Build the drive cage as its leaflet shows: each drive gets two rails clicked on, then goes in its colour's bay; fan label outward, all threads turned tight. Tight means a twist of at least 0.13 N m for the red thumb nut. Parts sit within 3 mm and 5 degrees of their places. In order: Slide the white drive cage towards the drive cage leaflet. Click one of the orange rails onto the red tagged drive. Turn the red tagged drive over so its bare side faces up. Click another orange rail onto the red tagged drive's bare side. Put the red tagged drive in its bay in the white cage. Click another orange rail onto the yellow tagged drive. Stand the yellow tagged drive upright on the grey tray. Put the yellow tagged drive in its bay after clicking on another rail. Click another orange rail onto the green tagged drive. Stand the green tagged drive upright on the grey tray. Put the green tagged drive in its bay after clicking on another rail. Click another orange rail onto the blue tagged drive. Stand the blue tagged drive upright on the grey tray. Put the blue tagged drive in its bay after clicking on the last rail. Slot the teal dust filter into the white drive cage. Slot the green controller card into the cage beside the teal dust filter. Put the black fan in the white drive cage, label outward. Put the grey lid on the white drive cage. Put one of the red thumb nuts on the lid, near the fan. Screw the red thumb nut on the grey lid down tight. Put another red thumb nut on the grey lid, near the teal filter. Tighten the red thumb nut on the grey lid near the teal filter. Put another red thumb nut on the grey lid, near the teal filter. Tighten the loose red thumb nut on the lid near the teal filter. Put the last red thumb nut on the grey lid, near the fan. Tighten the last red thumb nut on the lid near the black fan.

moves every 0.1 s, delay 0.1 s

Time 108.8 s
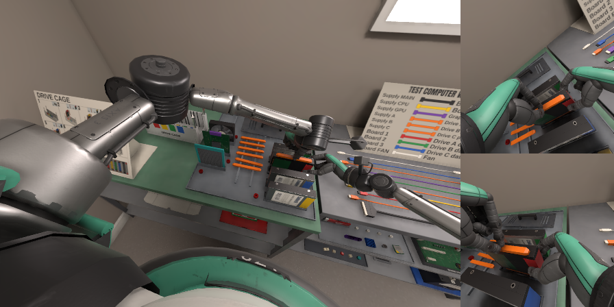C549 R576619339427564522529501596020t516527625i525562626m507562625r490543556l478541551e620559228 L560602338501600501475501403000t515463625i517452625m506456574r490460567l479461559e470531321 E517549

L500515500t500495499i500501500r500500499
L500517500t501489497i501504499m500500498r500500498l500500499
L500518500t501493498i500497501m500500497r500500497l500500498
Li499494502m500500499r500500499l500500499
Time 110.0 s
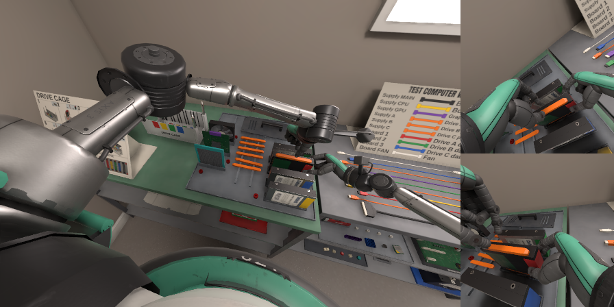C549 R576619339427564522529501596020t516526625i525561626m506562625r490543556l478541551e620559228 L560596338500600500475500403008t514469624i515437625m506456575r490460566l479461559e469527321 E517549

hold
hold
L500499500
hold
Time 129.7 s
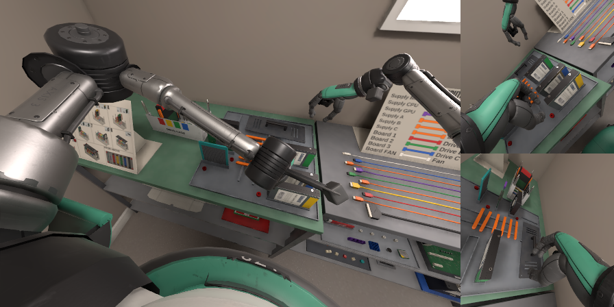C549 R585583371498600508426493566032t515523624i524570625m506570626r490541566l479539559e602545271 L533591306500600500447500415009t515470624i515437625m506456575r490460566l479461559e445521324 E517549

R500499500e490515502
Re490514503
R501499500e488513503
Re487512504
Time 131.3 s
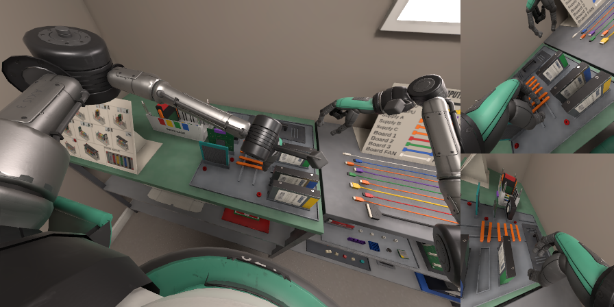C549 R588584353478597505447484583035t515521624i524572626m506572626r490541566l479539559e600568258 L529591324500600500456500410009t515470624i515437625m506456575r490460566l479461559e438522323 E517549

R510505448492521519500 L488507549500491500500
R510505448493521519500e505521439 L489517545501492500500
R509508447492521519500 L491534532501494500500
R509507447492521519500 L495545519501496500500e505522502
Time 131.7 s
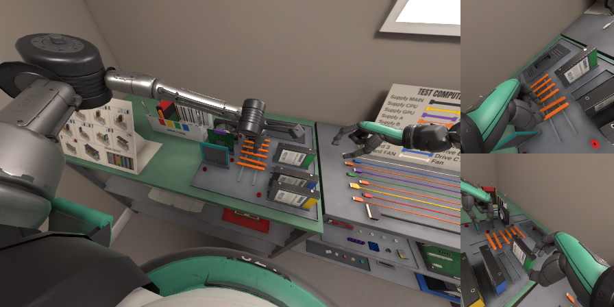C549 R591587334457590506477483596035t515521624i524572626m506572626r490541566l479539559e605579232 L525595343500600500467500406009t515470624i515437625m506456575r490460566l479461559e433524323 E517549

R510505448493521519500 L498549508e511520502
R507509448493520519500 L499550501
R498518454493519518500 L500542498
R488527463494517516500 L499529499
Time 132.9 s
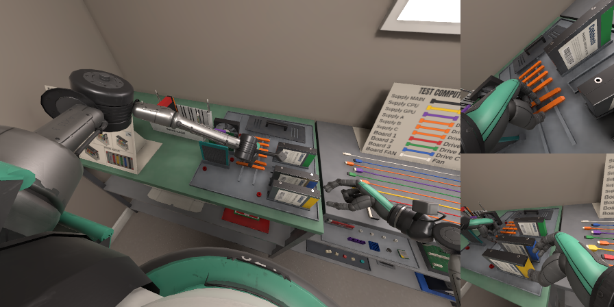C549 R580610303429566522530500595035t515521624i524572626m506572626r490541566l479539559e578591191 L524623347500600501470501405009t515470624i515437625m506456575r490460566l479461559e438538323 E517549

hold
hold
hold
R501500500 L500500501
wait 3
L500507500499500500500
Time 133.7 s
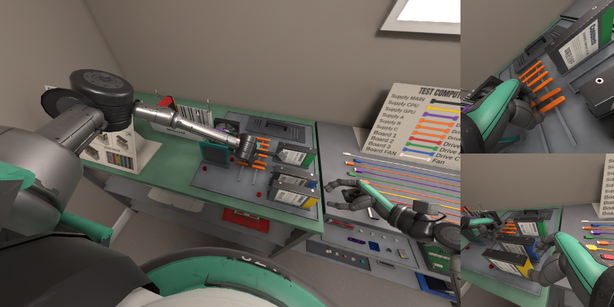C549 R580610303429566522530500595035t515521624i524572626m506572626r490541566l479539559e579591191 L524623348500600501470501405009t515470624i515437625m506456575r490460566l479461559e438538323 E517549

L499513500
L499514500
L500511500
L500506500
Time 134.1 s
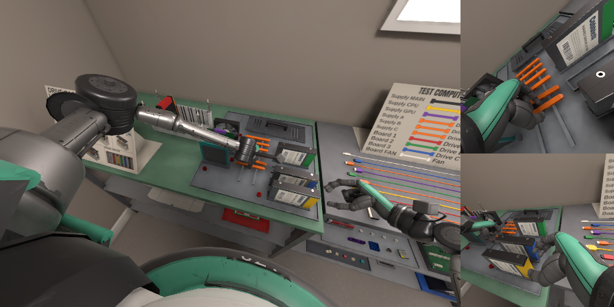C549 R580610303429566522530500595035t515521624i524572626m506572626r490541566l479539559e579591191 L524627348500600500470500405009t515470624i515437625m506456575r490460566l479461559e439540323 E517549

Lt500498500i500502500
Lt500495500i500505500
L500500500500501501500
Lt500496500i500505500
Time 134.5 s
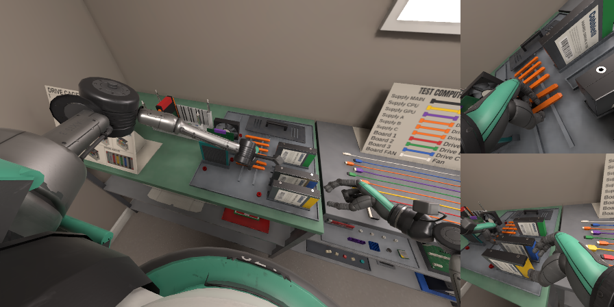C549 R580610303429566522530500595035t515521624i524572626m506572626r490541566l479539559e579591191 L524629348500600500470500405006t515468624i515438625m506456575r490460566l479461559e439541322 E517549

L500499500500499500500t500496500i500505500e502497501
Lt501498499i501503499
L500498499t501494498i501507497m500500498r500500498l500500499
L500492500t501490496i502510495m500500497r500500497l500500497
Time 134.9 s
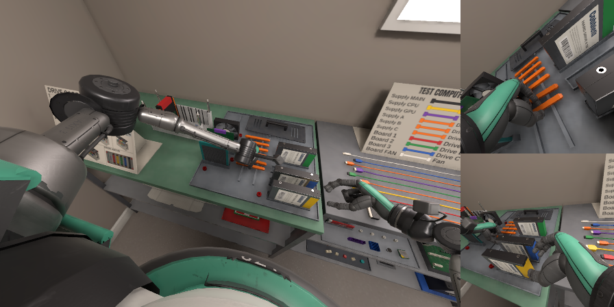C549 R580609303429566522530500595035t515521624i524572626m506572626r490541566l479539559e579591191 L524629348500600500470500405002t515466625i516442626m506456575r490460566l479461559e440540323 E517549

L500483501t501489496l501500497
L500472500t501489497i502509497m500500497r500500497
L499464500m500500497r500500497l501499498e491480501
L498457501i501510497m500500497l500500498e489476500
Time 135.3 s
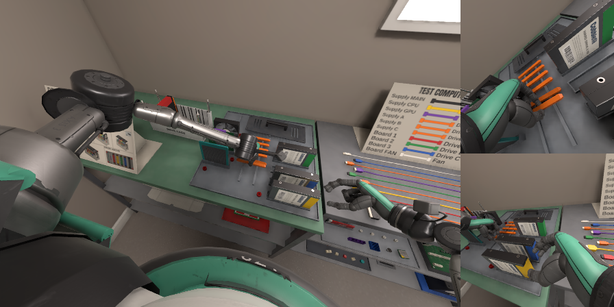C549 R580609303429566522530500595035t515521624i524572626m506572626r490541566l479539559e579591191 L524624348500600500470500405000t515465624i516443625m506456572r490460563l479461557e438537323 E517549

L499452500m500500497r500500497l500500498e488475499
L501451497m500500497l500500498e493475499
L506456490m500500497r500499497l500499498e497478499
Re500500500 L516470478e511486502
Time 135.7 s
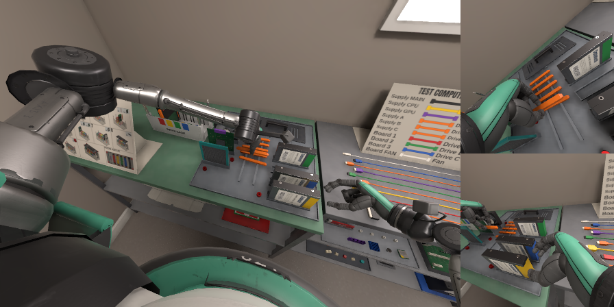C549 R580610303429566522530500595035t515521624i524572626m506572626r490541566l479539559e579591191 L523602347500600500470500405000t515465624i516443625m506456568r490460560l479460554e433526323 E517549

L526486467m500500497l500499498e526493504
L531500461m500500497r500499499e534503505
R501498500 L533500461e538503503
L531505460e540506501
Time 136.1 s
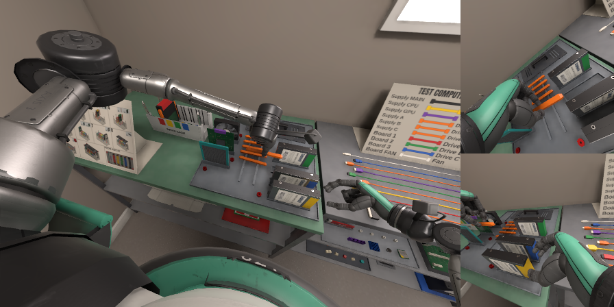C549 R580610303429566522530500595035t515521624i524572626m506572626r490541566l479539559e579591191 L531594337499600500470500405000t515465624i516443625m506456565r490459558l478459552e443523324 E517549

L531504461m500499499r499499499l500499499e540505499
L534509465e543509496
L536512472e543511493
L531511482e535510492
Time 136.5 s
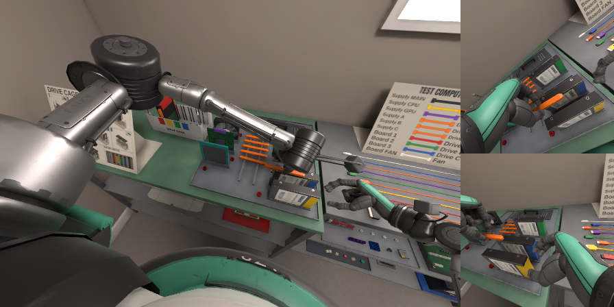C549 R580609303429566522530500595035t515521624i524572626m506572626r490541566l479539559e579591191 L544596319499600500470500405001t515465624i516443625m506455563r490458557l478458551e461526323 E517549

L522511491e524510493
L512506497e512506496
Le503501499
hold
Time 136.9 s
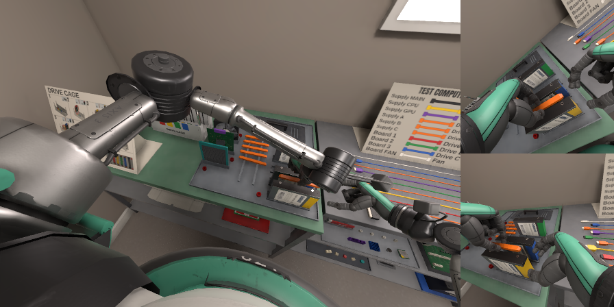C549 R580609303429566522530500595035t515521624i524572626m506572626r490541566l479539559e578591191 L556601312499600500470499405001t515465624i516443625m506455563r490458556l478458551e472530320 E517549

L499499500
hold
hold
L498503498500499499500
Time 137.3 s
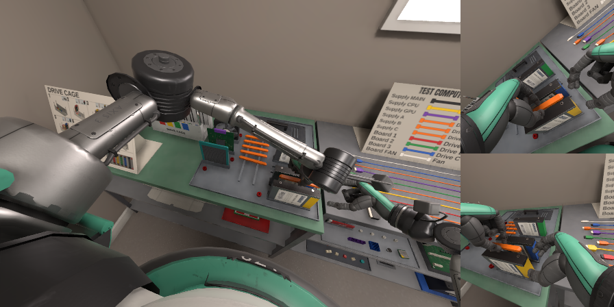C549 R580609303429566522530500595035t515521624i524572626m506572626r490541566l479539559e579591191 L557601312499600500470500405001t515465624i516443625m506455563r490458556l478458551e472530320 E517549

L496506495501498499500
L497507496501498499500
L498506497
L499505498500499500500
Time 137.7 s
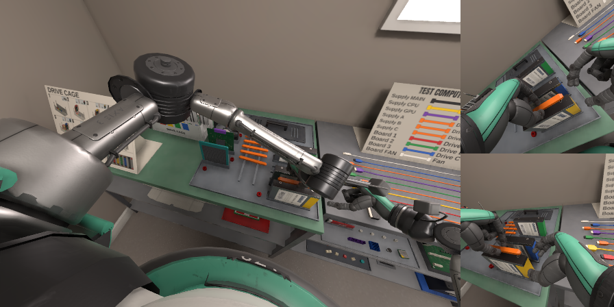C549 R580609303429566522530500595035t515521624i524572626m506572626r490541566l479539559e579591191 L556603311501600501472501404001t515465624i516443625m506455563r490458556l478458551e472531320 E517549

L500504499
hold
hold
hold
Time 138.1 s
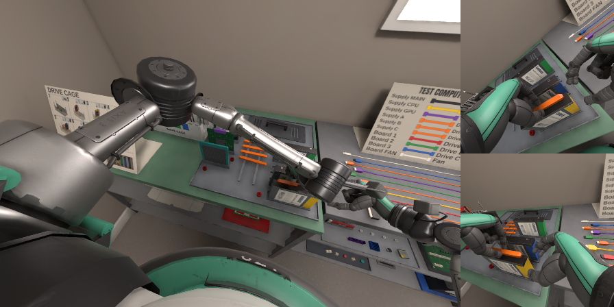C549 R580609303429566522530500595035t515521624i524572626m506572626r490541566l479539559e579591191 L555605311501600501473501404001t515465624i516443625m506455563r490458556l478458551e472532320 E517549

Lt501492498i501507498r500499500
L500499500500501500500t500497499i500503499
Lt500501500i500499500r500501500
Lt500502500i500499500r500501500
L500499500500499500500t500502500i500498500
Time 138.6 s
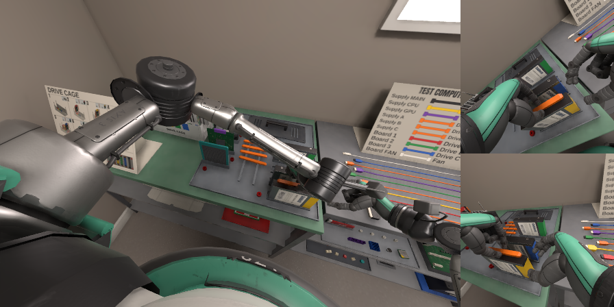C549 R580609303429566522530500595035t515521624i524572626m506572626r490541566l479539559e579591191 L555605311501600501472501404003t515466624i516441625m506455563r490458556l478458551e472532320 E517549

L499494499t500502500i499498500
L499490498t500497500i500503500m500502512r500501510l501503509
L499492499500501500500t500495500i500504500
Li501505500r500501508
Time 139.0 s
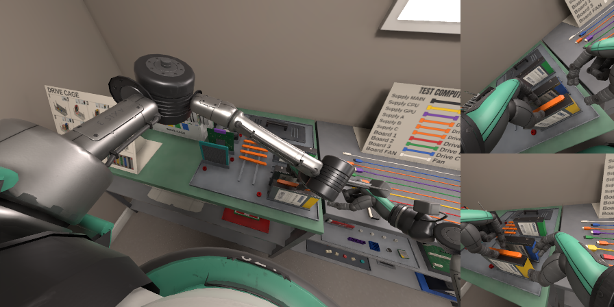C549 R580609303429566522530500595035t515521624i524572626m506572626r490541566l479539559e579591191 L555602310501600501473501404003t515466624i516441626m507457569r490460561l479460555e472531320 E517549

Lt501495500i501505500
L500500500500499500500t500496500i500505500
Lt500496500i500505500
Lt500496500
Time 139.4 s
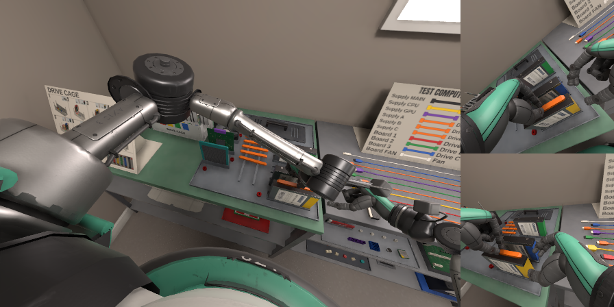C549 R580609303429566522530500595035t515521624i524572626m506572626r490541566l479539559e579591191 L555602310501600501473501404000t515461624i516447626m506457575r490460566l479461559e472531320 E517549

L500503499t501496499i501506498m500500499
L500507500t501491497i502510497m500500497r500500498l500500498
L500508500t501495499i501504499r500500497
L500508500t500495499i500501500
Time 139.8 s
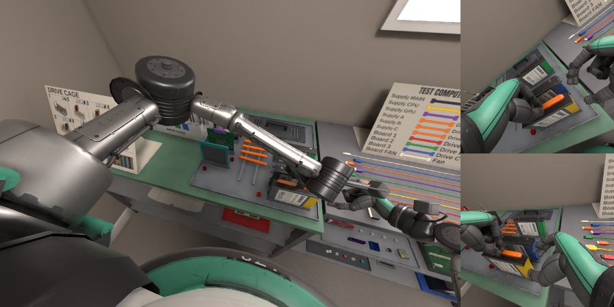C549 R580609303429566522530500595035t515521624i524572626m506572626r490541566l479539559e579591191 L555603310501600501473501404000t515461625i517451625m506457573r490460565l479461558e472532320 E517549

L500512499r500500499e503502499
L500515499m500500501r500500501l500500501
L500516499
L500519499t501495499i500498501m500500502r500500502
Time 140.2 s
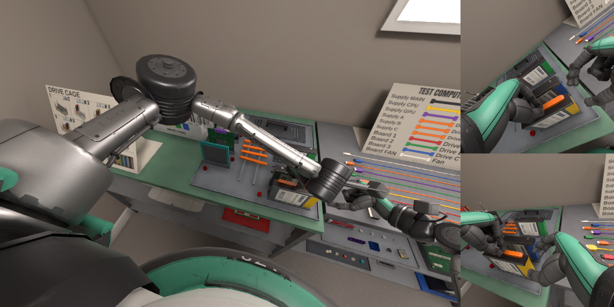C549 R580609304429566523530500595035t515521624i524572626m506572626r490541566l479539559e579591192 L556604311502600502473503404000t515462625i517452625m506457572r490460564l478461558e473531321 E517549

Ll501500501
L500517498
L500508498t500497499i499494502
L500497498t500503499i498489502
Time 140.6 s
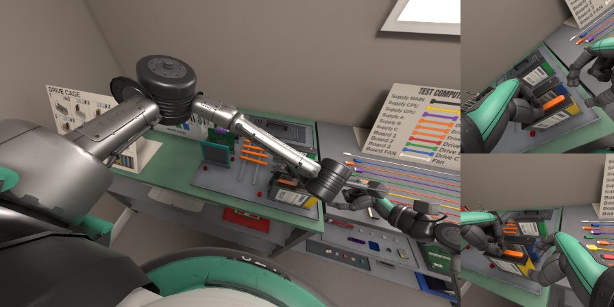C549 R580609304429566523530500595035t515521624i524572626m506572626r490541566l479539559e579591192 L556604311502600502473503404000t515462626i517451625m506457574r490460565l479461559e473531321 E517549

L500487500t500508499i498486501
L500478501i498488500
L499483499i499492499
hold
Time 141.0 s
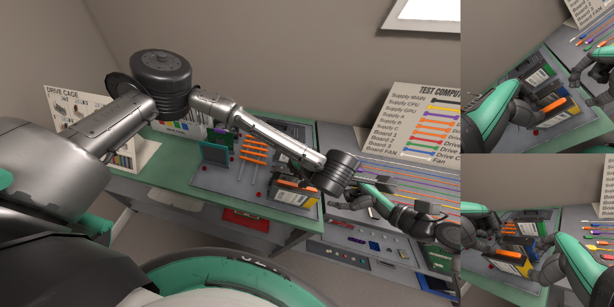C549 R580609303429566522530500595035t515521624i524572626m506572626r490541566l479539559e578591191 L555599310501600501473501404005t515468625i515440626m506457574r490460566l479461559e471529320 E517549

hold
hold
hold
hold
